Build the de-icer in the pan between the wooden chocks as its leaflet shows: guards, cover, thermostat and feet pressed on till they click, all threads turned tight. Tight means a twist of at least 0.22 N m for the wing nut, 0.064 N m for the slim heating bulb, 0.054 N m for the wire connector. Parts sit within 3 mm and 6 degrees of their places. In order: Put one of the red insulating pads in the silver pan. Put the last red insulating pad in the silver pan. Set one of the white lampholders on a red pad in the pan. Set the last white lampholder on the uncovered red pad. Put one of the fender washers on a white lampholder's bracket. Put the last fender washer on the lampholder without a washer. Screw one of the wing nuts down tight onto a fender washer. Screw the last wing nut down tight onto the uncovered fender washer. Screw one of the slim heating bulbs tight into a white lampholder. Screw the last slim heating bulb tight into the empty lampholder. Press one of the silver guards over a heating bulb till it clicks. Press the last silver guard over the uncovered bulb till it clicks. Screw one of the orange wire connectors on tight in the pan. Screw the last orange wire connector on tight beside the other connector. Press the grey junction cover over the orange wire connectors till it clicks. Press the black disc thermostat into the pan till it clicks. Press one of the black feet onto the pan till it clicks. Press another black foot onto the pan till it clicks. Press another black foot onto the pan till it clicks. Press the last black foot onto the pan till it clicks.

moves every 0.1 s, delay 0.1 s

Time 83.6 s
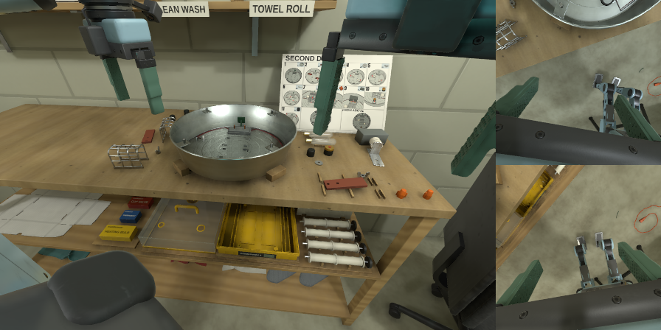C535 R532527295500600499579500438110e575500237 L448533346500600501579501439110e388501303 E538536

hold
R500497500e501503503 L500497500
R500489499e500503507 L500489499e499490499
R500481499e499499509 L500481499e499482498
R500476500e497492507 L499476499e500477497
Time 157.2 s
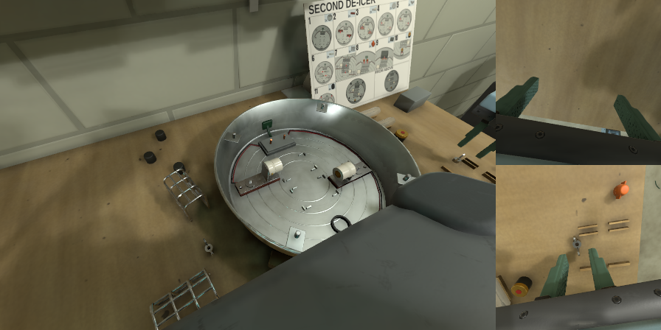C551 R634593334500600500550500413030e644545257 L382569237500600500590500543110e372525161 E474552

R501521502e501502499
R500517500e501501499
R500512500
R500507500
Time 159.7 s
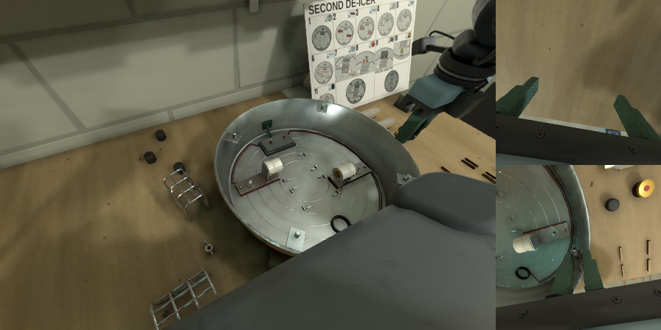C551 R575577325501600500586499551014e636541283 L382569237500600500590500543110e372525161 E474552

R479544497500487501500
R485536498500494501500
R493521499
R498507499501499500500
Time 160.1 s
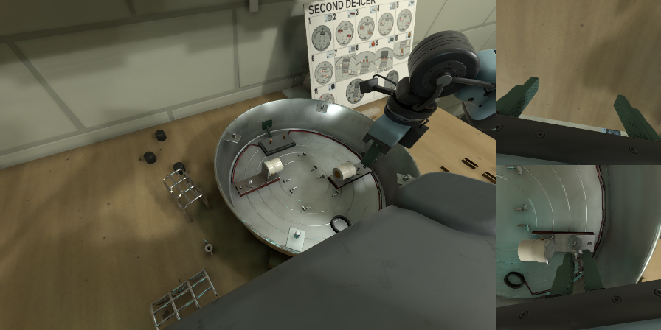C551 R567593323500600500576500565014e635541287 L382569237500600500590500543110e372525161 E474552

hold
R501499500500500500500
hold
R500501501
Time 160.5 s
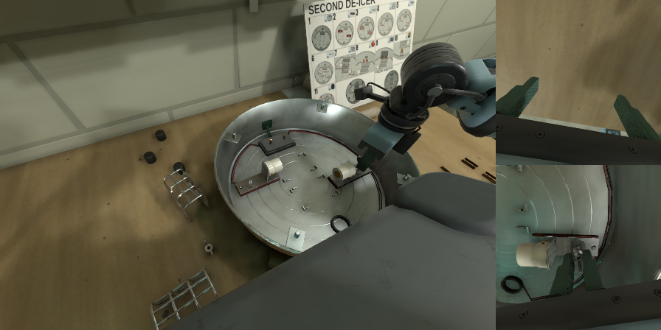C551 R566595323500600500576500565014e635542287 L382569237500600500590500543110e372525161 E474552

R499503502
R499506502499501500500
R500505502
R500504501
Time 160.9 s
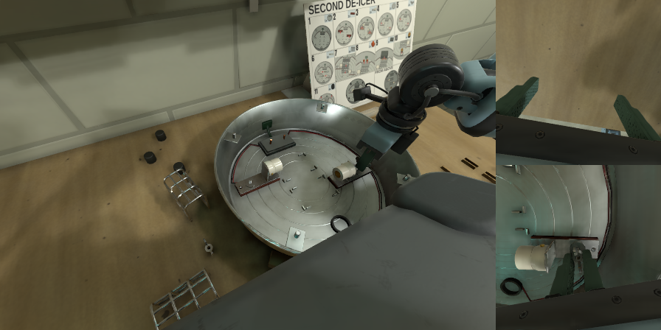C551 R566597324500600499576500565014e634542288 L382569237500600500590500543110e372525161 E474552

R500504500
R500505500
R500505500
R500506500
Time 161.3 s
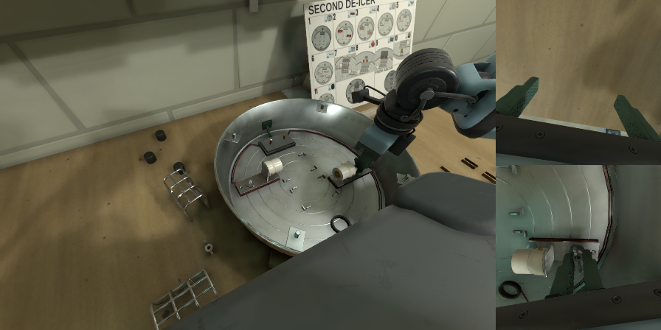C551 R566597324500600500576500565014e634542288 L382569237500600501590500543110e372525161 E474552

hold
hold
R500504500
R500502500
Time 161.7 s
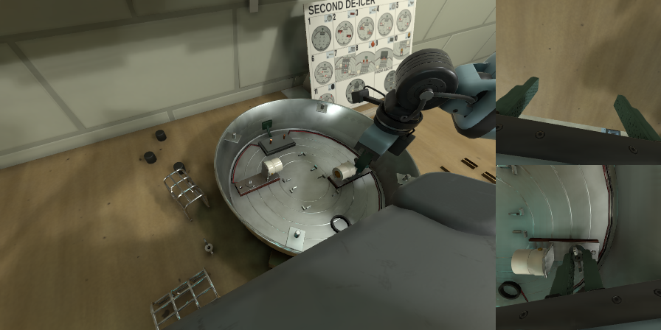C551 R566597324500600500576500565014e634542288 L382569237500600501590500543110e372525161 E474552

R499501501
hold
R499501499
hold
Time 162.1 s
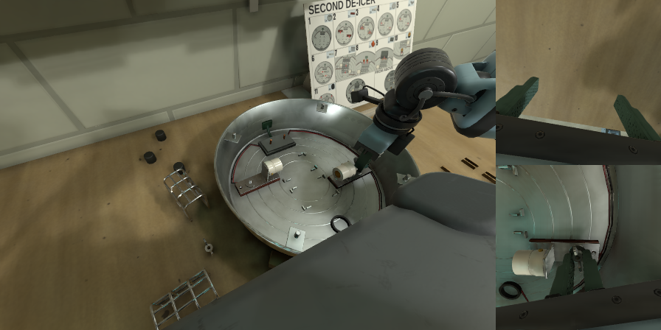C551 R566597324500600499576500565014e634542288 L382569237500600500590500543110e372525161 E474552

R500501498
R501501498
hold
R502501499
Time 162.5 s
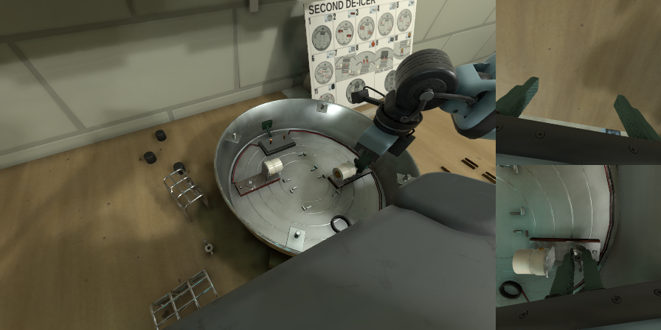C551 R566598324500600499576500565014e634542288 L382569237500600500590500543110e372525161 E474552

R502500500
hold
R501500501
R501500502
R501500503
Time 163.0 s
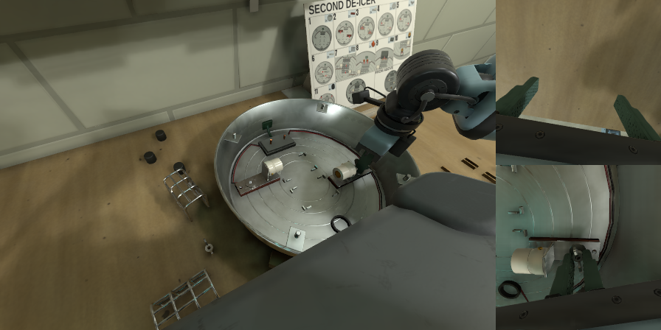C551 R566598324500600499576501565014e634542287 L382569237500600501590500543110e372525161 E474552

R500500503
R500500501
R500500500
R500502500
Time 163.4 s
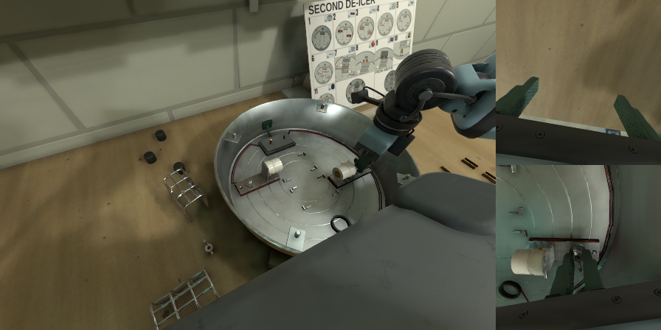C551 R566598324500600499576501565014e634542288 L382569237500600501590500543110e372525161 E474552

R500504500
hold
hold
hold
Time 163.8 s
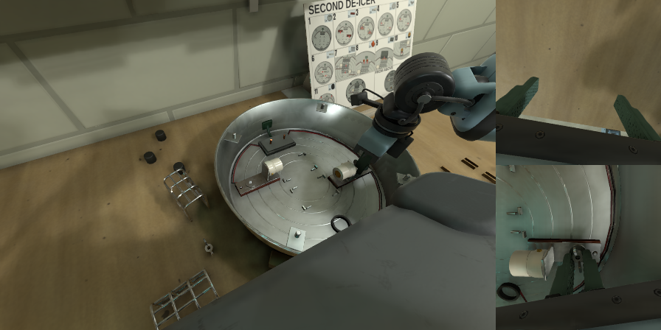C551 R566599324500600499576500565014e634542288 L382569237500600500590500543110e372525161 E474552

R499500500500524500500
R499500500500548501500
R498500501500555501500
R498500501500556500500
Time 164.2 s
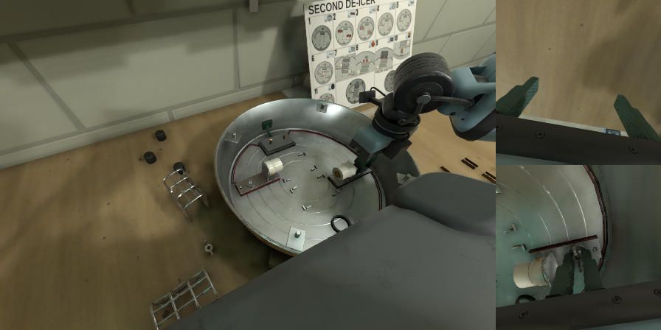C551 R566599324500600499594500534014e634542288 L382569237500600500590500543110e372525161 E474552

R498500501500556500500
R498500501500556501500
R498500502500556501500
R498500502500556500500
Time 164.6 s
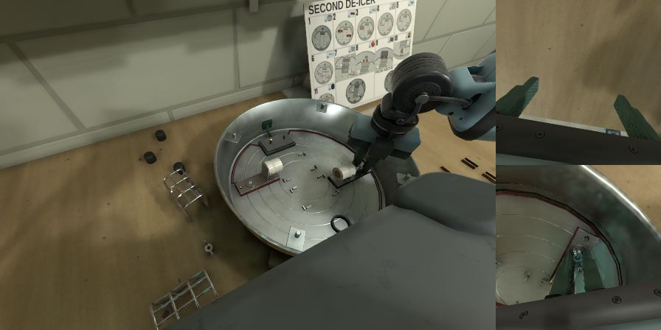C551 R565599324500600499587499451014e634542289 L382569237500600500590500543110e372525161 E474552

R498500503500556500500
R498500503500556501500
R499500503501556501500
R499500503501556500500
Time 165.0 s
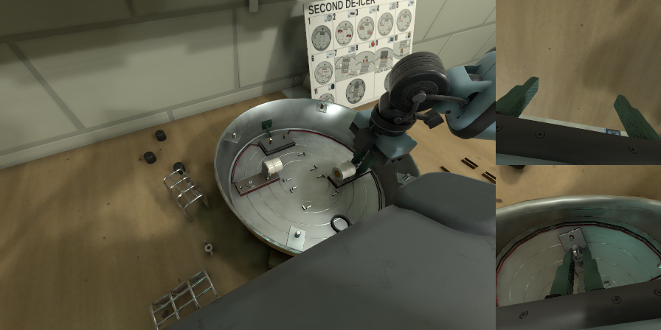C551 R565599325500600499509499400014e633542289 L382569237500600500590500543110e372525161 E474552

R500500503500556500500
R500500503500556501500
R500500503501556500500
R501500502501556500500
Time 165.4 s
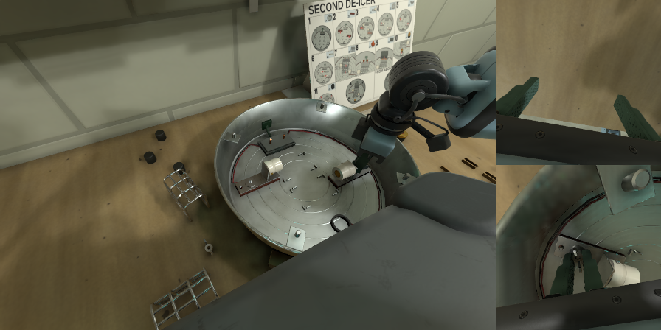C551 R565599325500600499439499421014e633542290 L382569237500600500590500543110e372525161 E474552

R501500502500556501500
R502500502500556500500
R502500501500556500500
R502500501501556500500
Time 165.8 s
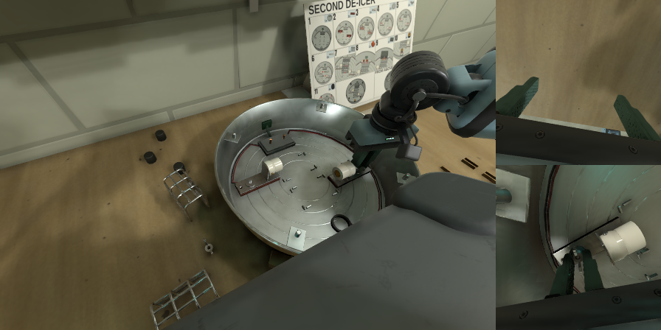C551 R565599326500600499400500495014e633542289 L382569237500600501590500543110e372525161 E474552

R502500500500556500500
R502500500500556500500
R502500500500556500500
R502500499500556500500
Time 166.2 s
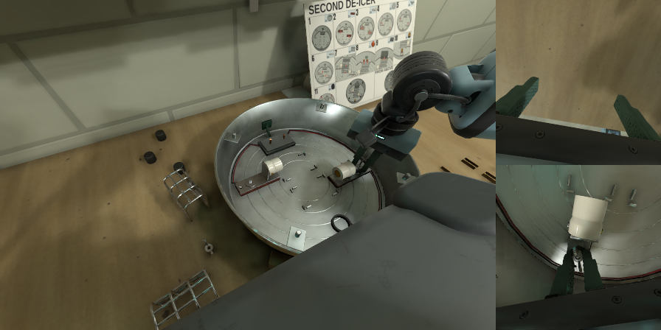C551 R566599325500600499439501579014e634542288 L382569237500600501590500543110e372525161 E474552

R501500499500557500500
R501500499500553500500
R501500499500532500500
R501500500500511500500
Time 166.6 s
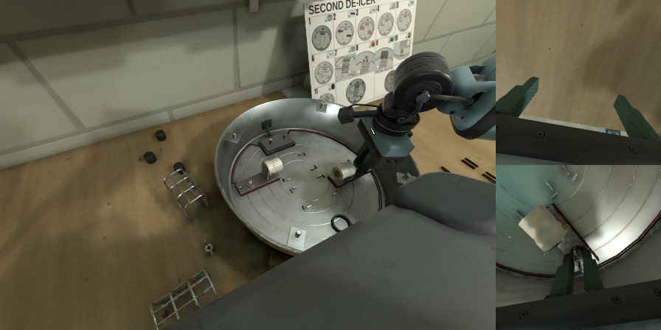C551 R566599325500600499508501600014e634542288 L382569237500600500590500543110e372525161 E474552

hold
hold
R501500500500500500514
hold
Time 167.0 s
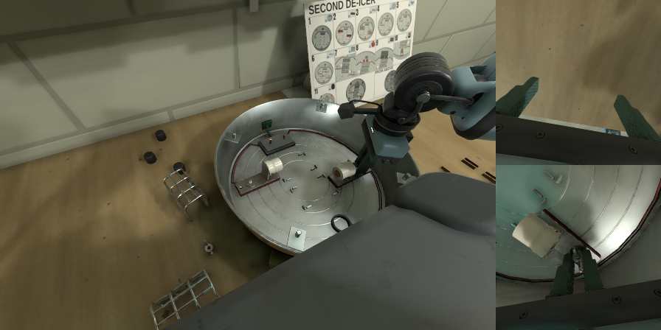C551 R566599325500600499517501599014e634542288 L382569237500600500590500543110e372525161 E474552

hold
hold
R499499500
R498490500
R497482500500496500500
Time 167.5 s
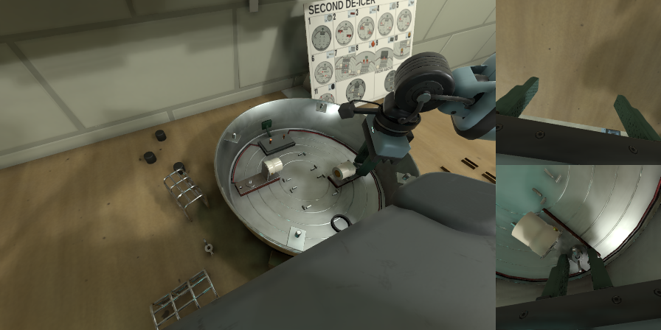C551 R566599325500600499517501598028e634541288 L382569237500600500590500543110e372525161 E474552

R497487500500475500500
R499496501500453500500
R500500500500445499500
R500500500500443500500
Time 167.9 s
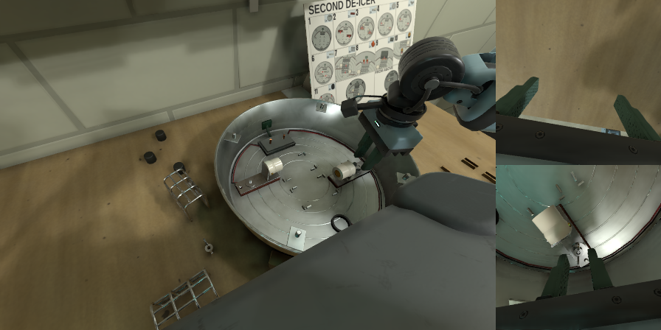C551 R565594325500600499480501598028e634541289 L382569237500600500590500543110e372525161 E474552

R500500500500442500500
R500500500501443500500
R500500500501443500500
R500500500500443499500
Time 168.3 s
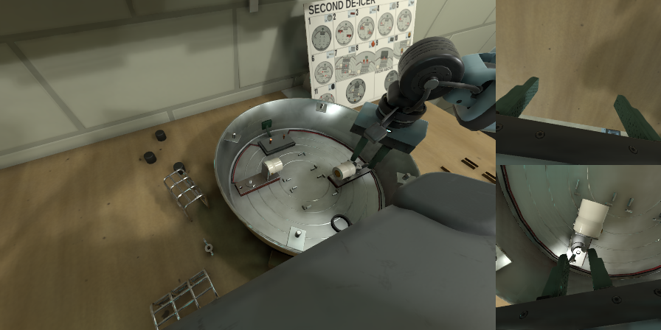C551 R565594325499600499407500538028e634541288 L382569237500600500590500543110e372525161 E474552

R500500500500443499500
R500500500500442500500
R500500500500442500500
R500500500500443500500
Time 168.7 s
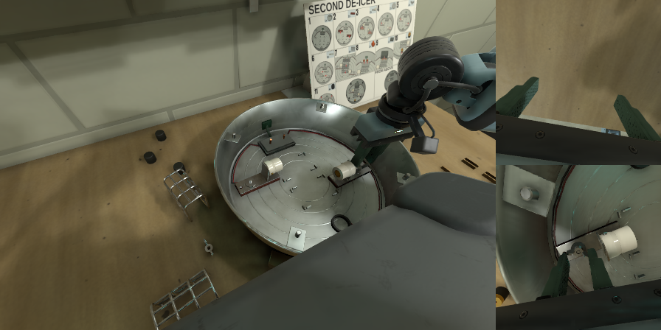C551 R566594325500600499412500452028e633541289 L382569237500600500590500543110e372525161 E474552

R500500500500443500500
R500500500500443500500
R500500500500443500500
R500500500500442500500
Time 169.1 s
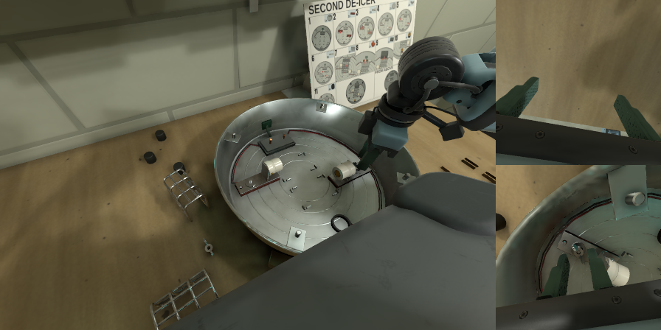C551 R565594325500600499470499405028e634541289 L382569237500600500590500543110e372525161 E474552

R500500500500442500500
R500500500500443500500
R500500500500443500500
R500500500501442500500
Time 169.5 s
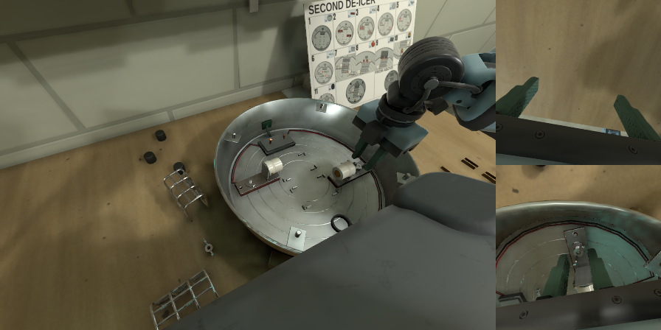C551 R565594325500600499554499416028e634541289 L382569237500600500590500543110e372525161 E474552

R500500500501443500500
R500500500500443499500
R500500500500443499500
R500500500500443500500
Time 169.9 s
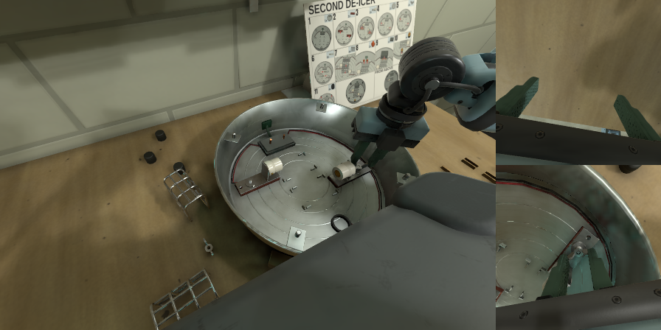C551 R565594325500600499599500489028e634541289 L382569237500600500590500543110e372525161 E474552

R500500500500443500500
R500501500500446499500
R500506500500467499500
R500511500500489500472
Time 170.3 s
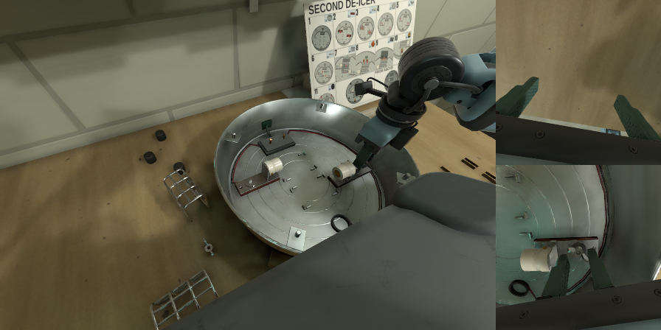C551 R565594325500600499574501568028e633541289 L382569237500600500590500543110e372525161 E474552

R500508500
hold
hold
R500500500500504500500
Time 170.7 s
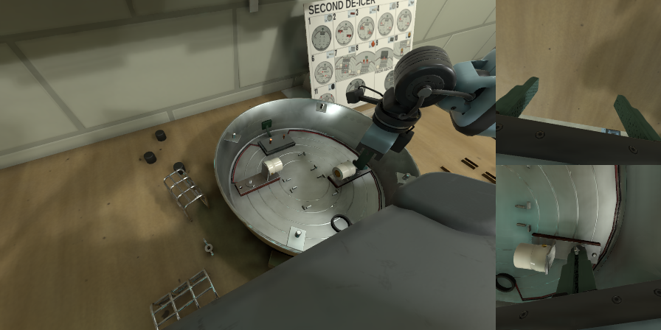C551 R565597325500600499567501575003e633542289 L382569237500600500590500543110e372525161 E474552

R500500500500524500500
R500500500500546500500
R500500500500556500500
R500500500500558501500
